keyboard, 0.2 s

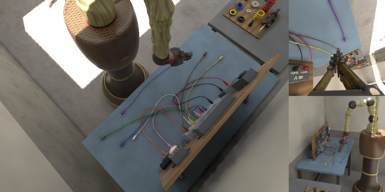R 228 922 497, 64 68 35, -27 -23 93, 0. Base. Camera 1046, -4 96 27, 100 4 0

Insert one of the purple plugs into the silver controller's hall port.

> d5 f12 w16 i1 q3 z24
